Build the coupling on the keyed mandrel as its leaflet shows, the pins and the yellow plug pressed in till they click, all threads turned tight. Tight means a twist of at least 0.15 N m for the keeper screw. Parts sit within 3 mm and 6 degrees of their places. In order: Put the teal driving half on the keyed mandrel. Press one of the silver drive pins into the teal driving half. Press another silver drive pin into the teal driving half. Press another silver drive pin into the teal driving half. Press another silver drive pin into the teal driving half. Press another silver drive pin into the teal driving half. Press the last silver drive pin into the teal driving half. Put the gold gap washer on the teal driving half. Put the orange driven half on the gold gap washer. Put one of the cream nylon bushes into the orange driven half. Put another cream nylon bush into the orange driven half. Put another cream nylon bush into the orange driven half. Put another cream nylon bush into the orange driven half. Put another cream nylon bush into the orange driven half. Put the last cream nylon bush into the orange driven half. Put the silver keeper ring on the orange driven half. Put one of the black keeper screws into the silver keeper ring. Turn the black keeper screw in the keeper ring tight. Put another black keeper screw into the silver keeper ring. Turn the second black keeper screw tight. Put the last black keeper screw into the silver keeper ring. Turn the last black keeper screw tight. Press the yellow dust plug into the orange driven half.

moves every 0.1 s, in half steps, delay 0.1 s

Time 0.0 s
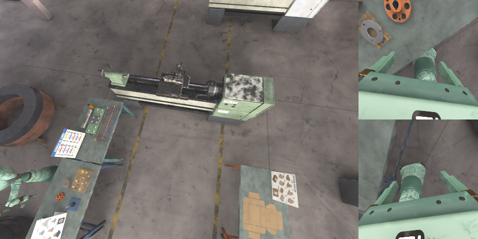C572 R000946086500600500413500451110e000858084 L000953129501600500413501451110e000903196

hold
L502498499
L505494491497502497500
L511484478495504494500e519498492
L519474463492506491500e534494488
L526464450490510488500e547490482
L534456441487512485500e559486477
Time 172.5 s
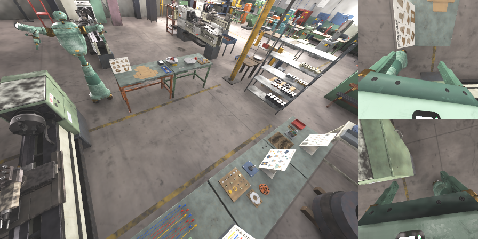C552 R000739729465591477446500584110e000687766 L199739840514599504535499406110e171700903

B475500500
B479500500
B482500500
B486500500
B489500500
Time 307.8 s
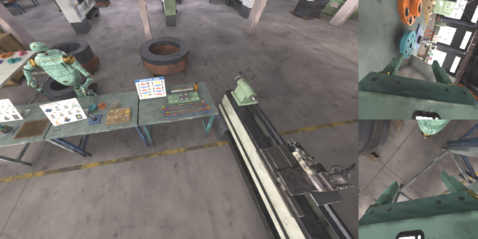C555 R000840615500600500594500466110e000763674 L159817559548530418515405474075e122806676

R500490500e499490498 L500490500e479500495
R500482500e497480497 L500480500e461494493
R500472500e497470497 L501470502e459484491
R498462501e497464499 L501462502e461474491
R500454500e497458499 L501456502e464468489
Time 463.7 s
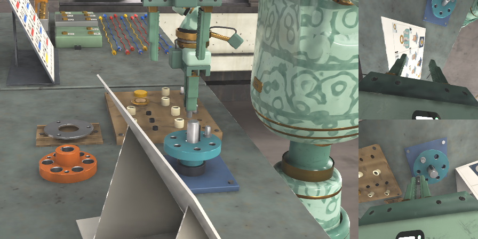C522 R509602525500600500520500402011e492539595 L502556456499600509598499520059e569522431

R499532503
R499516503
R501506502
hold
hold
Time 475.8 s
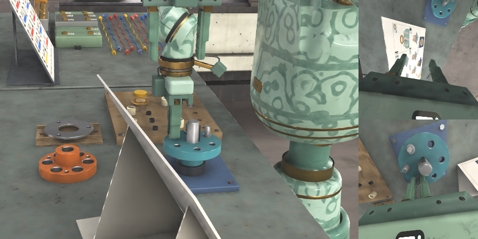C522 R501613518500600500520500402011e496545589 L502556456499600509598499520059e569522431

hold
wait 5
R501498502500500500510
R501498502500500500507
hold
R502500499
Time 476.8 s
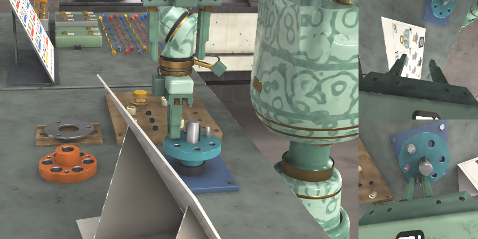C522 R501613518500600500520500402018e496545589 L502556456499600509598499520059e569522431

R502494499
R500474500
R499454503
R501444510
R505446524
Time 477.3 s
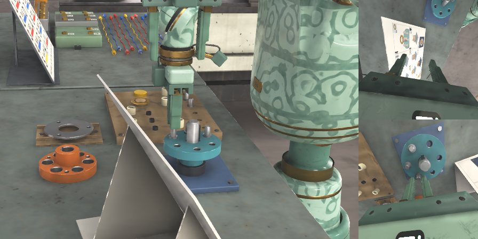C522 R501605519499600499520499402018e494540590 L502556456499600509598499520059e569522431

R507468548
R510490572499500498508
R511508589
R511516597502500499500
R515520600
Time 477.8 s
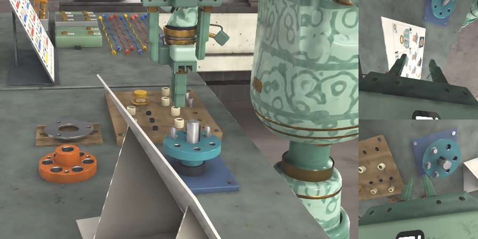C522 R503602538500600499520499402026e487538608 L502556456499600509598499520059e569522431

R515524600
R515524600
R513524603
R515524602
R515524600
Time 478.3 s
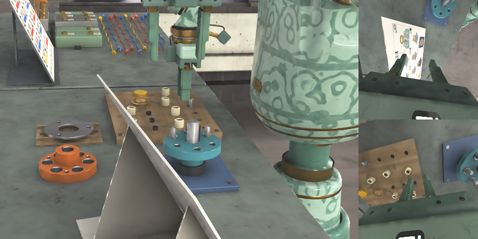C522 R507608562500600499520499402026e485540628 L502556456499600509598499520059e569522431

R515522600
R515524600
R515524600
R514522598
R513522594
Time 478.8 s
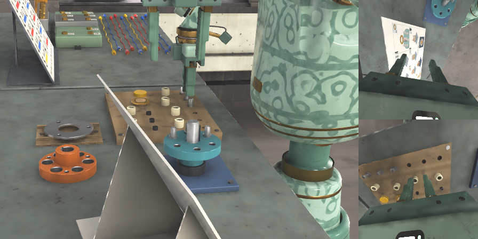C522 R510614589500600499520499402026e491542654 L502556456499600509598499520059e569522431

R512522584
R509518562
R506512538
R503506518
hold
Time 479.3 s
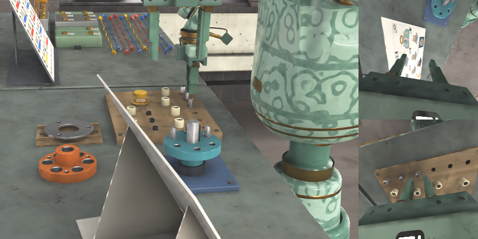C522 R513618606500600499520499402026e502541673 L502556456499600509598499520059e569522431

hold
R499512498
R499524498
R502532499
R503534501
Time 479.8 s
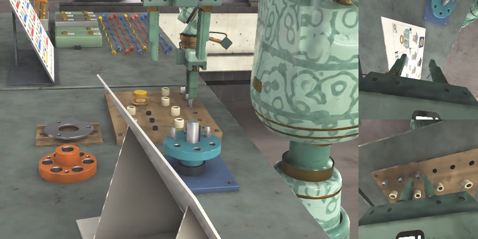C522 R513622606500600500520500402026e502543673 L502556456499600509598499520059e569522431

R500528500
R500516500
R500506500
hold
R502500499
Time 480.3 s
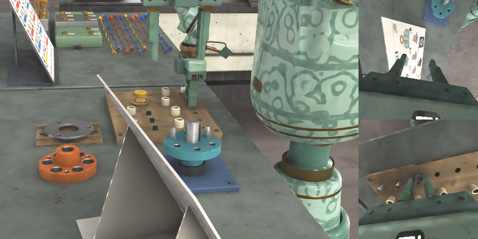C522 R513627606500600500520500402026e502546672 L502556456499600509598499520059e569522431

R502500499500500500474
hold
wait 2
R500498500
R500490500
R500480500
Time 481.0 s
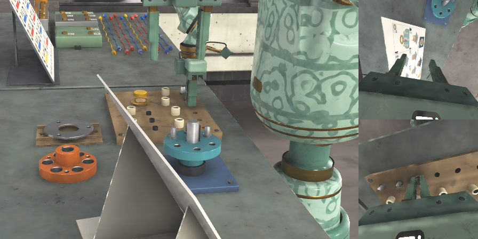C522 R513627606500600500520500402011e502546672 L502556456499600509598499520059e569522431

R500468500
R501462496
R500464481
R496468461
R492470435
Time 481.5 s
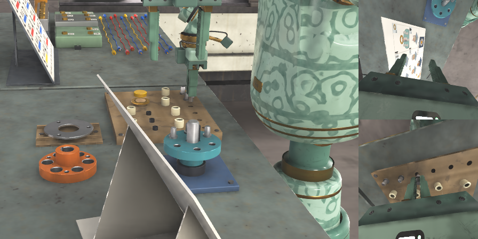C522 R513619604500600500520500402011e501543672 L502556456499600509598499520059e569522431

R491470413
R492470402e451494396
R491470398
R490470400
R490470400
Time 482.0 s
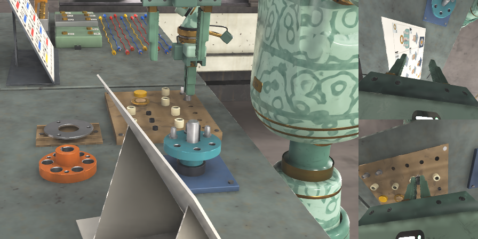C522 R510612581500600501520501402011e489542648 L502556456499600509598499520059e569522431

R492470400
R491470398
R491472398
R490472400
R490470400
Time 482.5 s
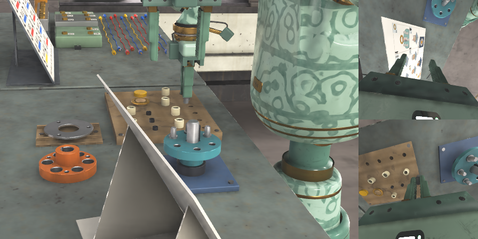C522 R508604554500600501520501402011e486539621 L502556456499600509598499520059e569522431

R490470400
R489474399
R489478399
R490488400
R489498405
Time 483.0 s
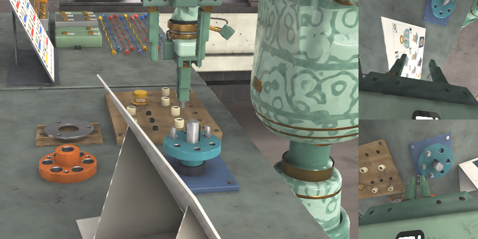C522 R505596524501600501520501402011e493534592 L502556456499600509598499520059e569522431

R490510421
R493524444
R495540470
R495546491
R496542501
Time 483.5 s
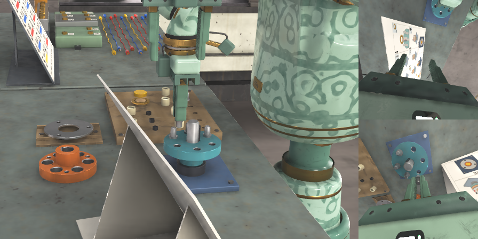C522 R503601508500600500520500402011e501537579 L502556456499600509598499520059e569522431

R499530503
R501516502
R500504500
hold
hold
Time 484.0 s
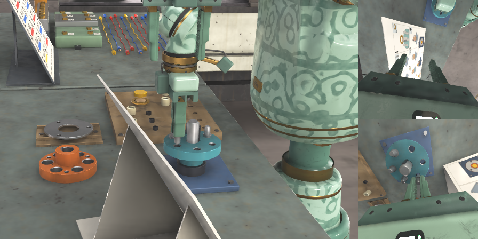C522 R503608508500600500520500402011e502541579 L502556456499600509598499520059e569522431

R501500502
R501504502
R501506502
R501508502
R501510502
R501512502
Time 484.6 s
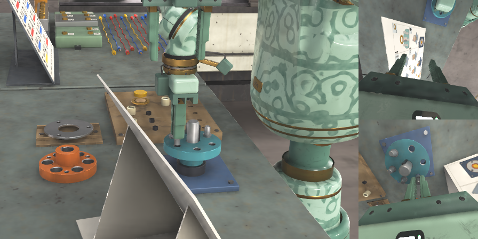C522 R503609508500600500520500402011e502542579 L502556456499600509598499520059e569522431

R500510500
R501512502
R501514502
R501514502
R501516502500500500500
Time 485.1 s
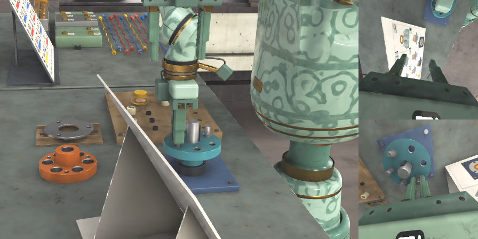C522 R503612508500600500520500402011e502543579 L502556456499600509598499520059e569522431

R500520500
R500516500
R501504502
R501498502
R501494502
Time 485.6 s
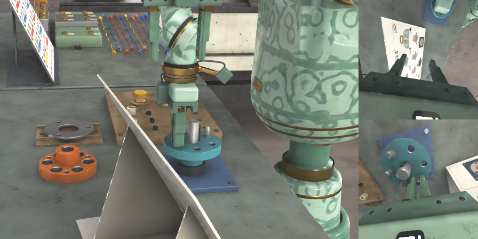C522 R503613508500600500520500402011e502544579 L502557456499600509598499520059e569522431

hold
hold
R501498502
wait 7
R501498502500500500510
R501498502500500500507
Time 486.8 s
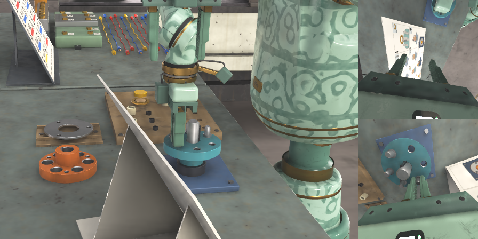C522 R503613508500600499520500402011e502544579 L502556456499600509598499520059e569522431

hold
hold
R502496499
R502474499
R501452502
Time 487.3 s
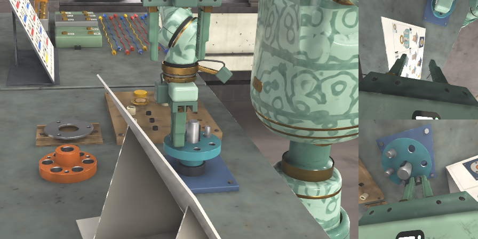C522 R503613508500600500520500402018e502544579 L502556456499600509598499520059e569522431

R499442504
R502446512
R504464532
R503484556500500500508
R504496580
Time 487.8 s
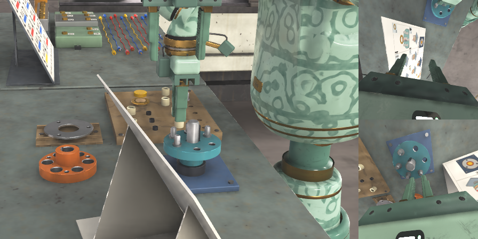C522 R503600511500600499520499402018e498536583 L502556456499600509598499520059e569522431

R508502598
R508508605
R508514605
R508518605
R508520605
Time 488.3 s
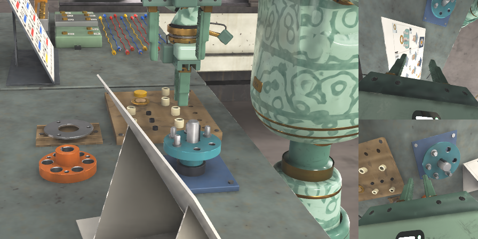C522 R505601536499600498520499402026e488536606 L502556456499600509598499520059e569522431

R508522605
R508522605
R508522605e503514597
R509522604
R509522604
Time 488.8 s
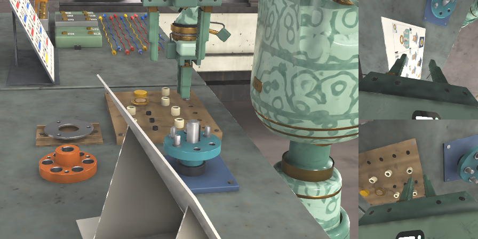C522 R507607567499600499520499402026e486539637 L502556456499600509598499520059e569522431

R508522605
R508522605
R508522605502500499500
R508520605
R509520602
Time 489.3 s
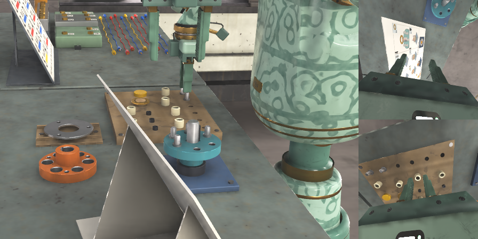C522 R509613594500600499520499402026e496539666 L502556456499600509598499520059e569522431

R508520598
R507520590
R506518567502500499500
R505514542
R502506518
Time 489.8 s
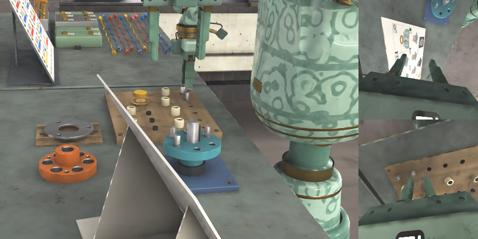C522 R511618617500600499520499402026e512538685 L502556456499600509598499520059e569522431

R499502504
R500500500
hold
R500502500e494494495
R500512500
R500524500
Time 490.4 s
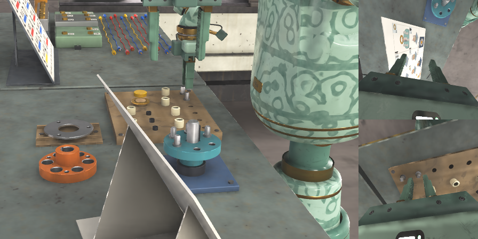C522 R511619618500600500520500402026e512538685 L502556456499600509598499520059e569522431

R503532501
R502534499
R500526500
R500514500501500502500
R500506500
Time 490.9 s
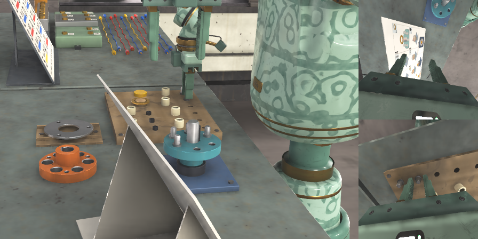C522 R511627618500600500520500402026e511541684 L502556456499600509598499520059e569522431

hold
hold
R500498500500500500474
hold
hold
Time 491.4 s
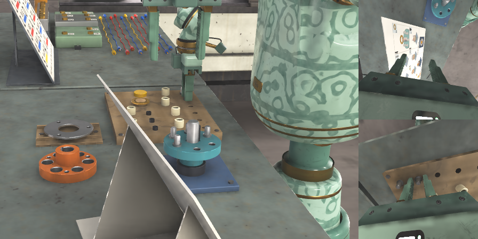C522 R510627618500600500520500402021e511542683 L502556456499600509598499520059e569522431

hold
R502498499
R502488499
R500478500
R500468500
R500462494
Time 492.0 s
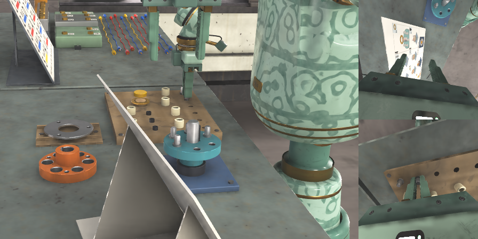C522 R510625618500600500520500402011e511541684 L502556456499600509598499520059e569522431

R497466471
R498472446
R500472420e432500425
R505470402e426504404
R507470395e431504392
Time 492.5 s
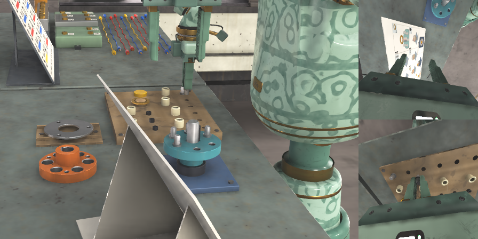C522 R510616607500600500520501402011e503539675 L502556456499600509598499520059e569522431

R506472391e440504389
R504472392
R504472392
R504472392
R502470393
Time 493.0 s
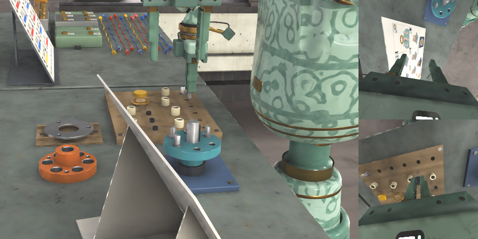C522 R511609578500600501520501402011e488540644 L502556456499600509598499520059e569522431

R502470393
R502472393
R502472393
R502472393
R501474391
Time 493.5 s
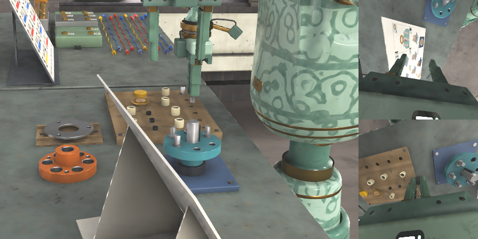C522 R512600546500600501520501402011e487537609 L502556456499600509598499520059e569522431

R501476391
R501482391
R502488393
R500494399
R499502410496500501500
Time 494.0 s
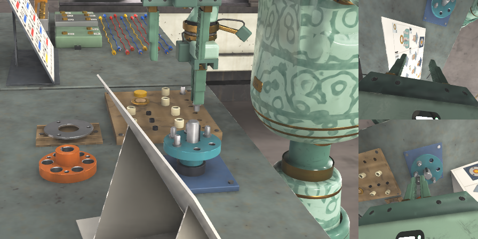C522 R513596519500600501520501402011e495534588 L502556456499600509598499520059e569522431

R499514437e537524451
R497524465e529572478
R495538489e522588495
R494550502498502501500e518574503
R495546504e511550507
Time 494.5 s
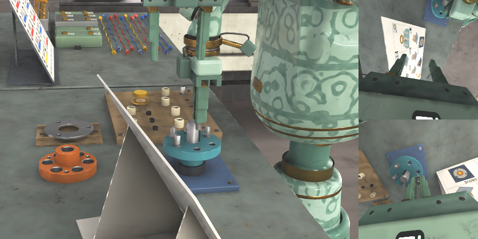C522 R513600505501600500520500402011e505545576 L502556456499600509598499520059e569522431

R497532503501502502500e509534503
R499516503
hold
hold
hold
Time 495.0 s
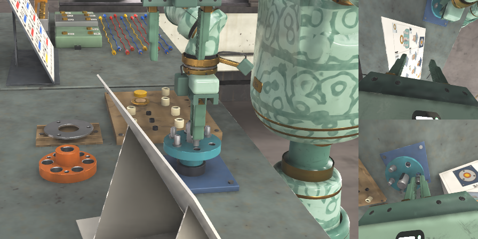C522 R512608505500600500519500402011e507553577 L502556456499600509598499520059e569522431

hold
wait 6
Re496490499
Re494482500
hold
R502504499
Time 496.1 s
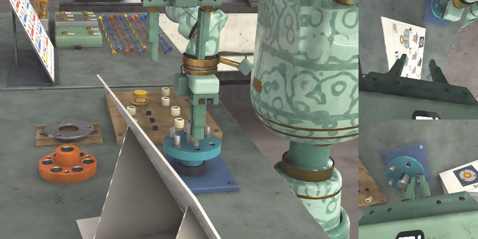C522 R512608505500600500519500402011e506551577 L502556456499600509598499520059e569522431

R504508501
R504510501
R502510499
R500510500
R498510501498500501500
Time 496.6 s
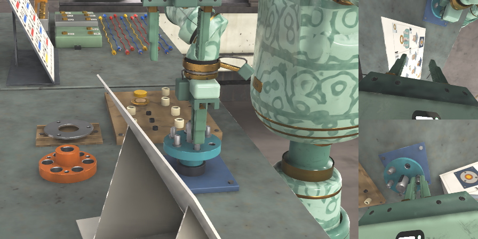C522 R513610505500600500519500402011e507552577 L502556456499600509598499520059e569522431

R499512503e506522505
R499514503500502500500e509530503
R499516503e509524501
R499518503e509518501
R497520503e509518501
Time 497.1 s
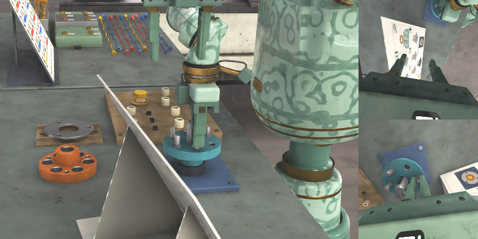C522 R513612505500600499519499402011e508556577 L502556456499600509598499520059e569522431

R497516503e504512501
R499506503e498500501
R499500503e496494499
R499496503e496490499
R499494503
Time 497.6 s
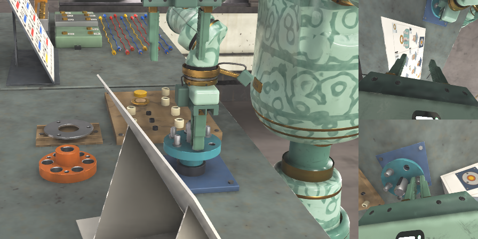C522 R513613505500600499519499402011e508557577 L502557456499600509598499520059e569522431

hold
hold
R501498502500500500500
hold
hold
hold
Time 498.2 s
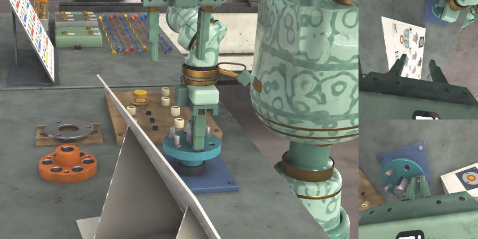C522 R513613505500600499518499402011e508557577 L502556456499600509598499520059e569522431

R501498502
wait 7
R501498502500500500510
R501498502500500500507
hold
hold
hold
R500482500e491476497
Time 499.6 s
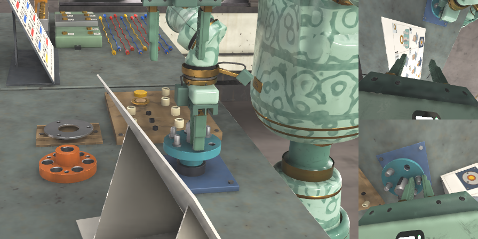C522 R513613505500600499518499402021e508557577 L502556456499600509598499520059e569522431

R500458500501498502500e484456497
R500444500e484454497
R503442501e488460495
R501458504
R499478511500500500508
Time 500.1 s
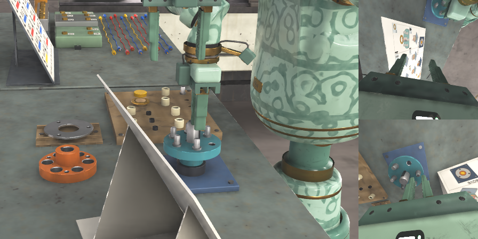C522 R512601505499600499519499402018e505548577 L502556456499600509598499520059e569522431

R497494530
R492498555
R488500581
R487500598
R487504607
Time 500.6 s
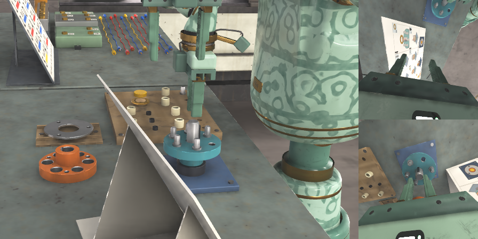C522 R511600519499600499519499402026e497547587 L502556456499600509598499520059e569522431

R490508608
R491514605
R491518605e483518600
R492518607e490518602
R492518607502498499500
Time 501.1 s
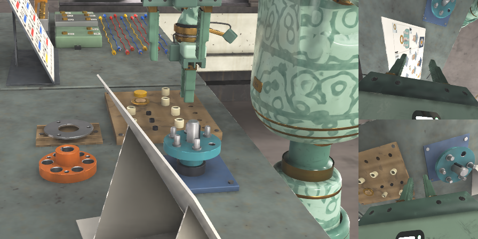C522 R508603550499600499519499402026e488551620 L502556456499600509598499520059e569522431

R494520607
R496520606
R498520607
R498520607
R498520607
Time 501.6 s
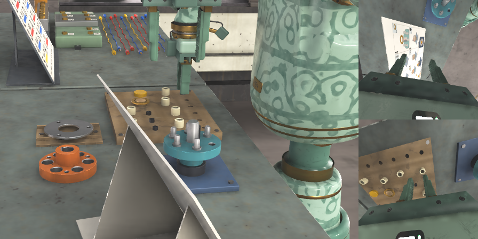C522 R506608575499600499520499402026e490552643 L502556456499600509598499520059e569522431

R500520607
R502518606502498499500
R502518606
R504518606
R506518605
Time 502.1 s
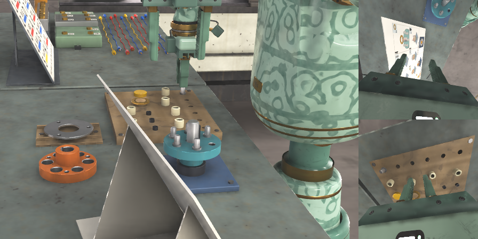C522 R506613604500600499521499402026e504549673 L502556456499600509598499520059e569522431

R506518601
R505520597
R505518576
R503514551
R502508527
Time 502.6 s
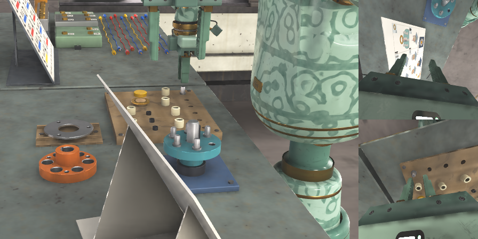C522 R508618628500600499521499402026e526542694 L502556456499600509598499520059e569522431

hold
hold
hold
hold
R502510499
R502522499502500499500
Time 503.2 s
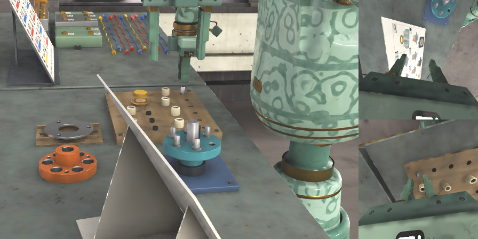C522 R508619630500600500521500402026e529541696 L502556456499600509598499520059e569522431

R501532502
R501534502
R502526499
R500516500
R500506500
